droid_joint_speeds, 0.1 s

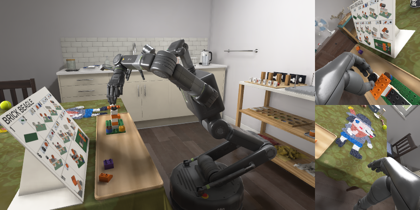R joints 146 62 -79 120 -87 98 -121, 474 -244 205, 0 0 -100, 100 0 0, 96, tips 15 -12 123, 21 106 124, 4 106 125, -13 107 122, -28 104 102. L joints 149 25 -112 87 88 -114 123, 599 225 160, 3 10 -99, -26 -96 -10, 18, tips 15 -30 125, 24 -63 126, 6 -63 125, -10 -40 67, -22 -39 60. Torso joints 69. Base. Camera 507 1195 403, -13 -96 -27, -99 14 -2

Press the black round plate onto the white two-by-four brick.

[0.02, 0.00, 0.01, -0.01, 0.01, 0.01, 0.00, 0.00, 0.000, 0.000, 0.000, 0.000, 0.000, 0.000, 0.000, 0.000, 0.000, 0.000, 0.000, 0.000, 0.000, 0.000, 0.000, 0.16, -0.37, -0.46, -0.46, 0.53, -0.04, 0.39, 0.82, 0.000, 0.000, 0.000, 0.000, 0.000, 0.000, 0.000, 0.000, 0.000, 0.000, 0.000, 0.000, 0.000, 0.000, 0.000, -0.004, 0.000, 0.000, 0.00]
